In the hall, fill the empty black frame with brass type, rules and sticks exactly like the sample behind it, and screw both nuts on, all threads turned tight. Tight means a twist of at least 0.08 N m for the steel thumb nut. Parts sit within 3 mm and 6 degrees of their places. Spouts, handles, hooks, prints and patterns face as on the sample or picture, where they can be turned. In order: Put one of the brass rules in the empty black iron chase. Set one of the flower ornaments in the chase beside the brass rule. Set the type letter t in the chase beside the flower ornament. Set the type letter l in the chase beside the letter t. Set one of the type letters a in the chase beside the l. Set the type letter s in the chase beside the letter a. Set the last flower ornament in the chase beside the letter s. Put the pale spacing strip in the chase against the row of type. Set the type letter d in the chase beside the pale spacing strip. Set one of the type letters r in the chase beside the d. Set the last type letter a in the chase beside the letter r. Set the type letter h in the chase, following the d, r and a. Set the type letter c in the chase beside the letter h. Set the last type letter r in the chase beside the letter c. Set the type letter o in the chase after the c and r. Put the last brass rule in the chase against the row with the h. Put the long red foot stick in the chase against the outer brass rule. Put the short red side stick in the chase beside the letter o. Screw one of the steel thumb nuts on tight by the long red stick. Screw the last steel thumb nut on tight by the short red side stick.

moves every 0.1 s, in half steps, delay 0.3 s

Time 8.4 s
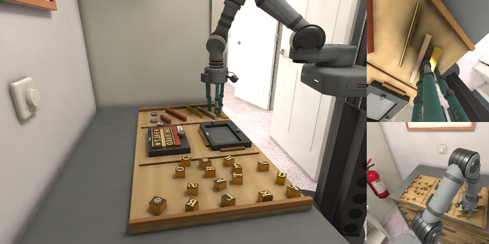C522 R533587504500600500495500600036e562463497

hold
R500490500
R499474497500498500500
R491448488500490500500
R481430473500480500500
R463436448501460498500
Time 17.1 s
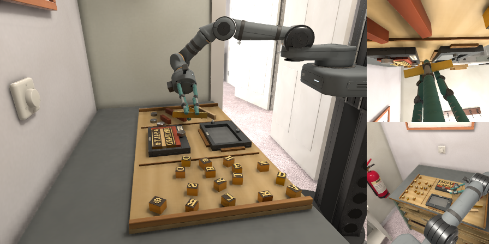C522 R503574463513554417575549543033e542502514

R500520500500502500500
R500516500
R500512500
R500510500
R500506500
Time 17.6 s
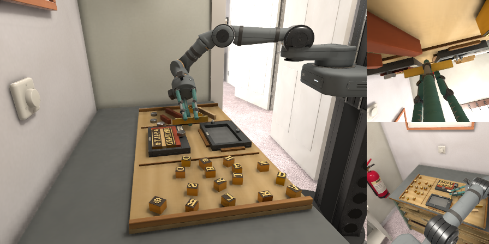C522 R503579463512552415582543538033e541507515

hold
R500502500501500498500
hold
hold
R500502500501500498510
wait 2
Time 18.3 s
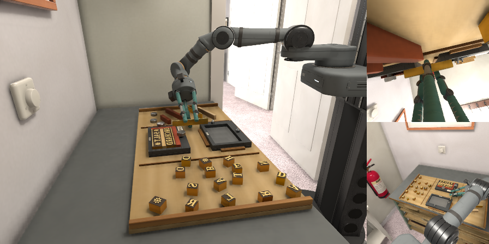C522 R503581463512552415582543538033e541509515

hold
hold
R502498501
R501496503
R499494506
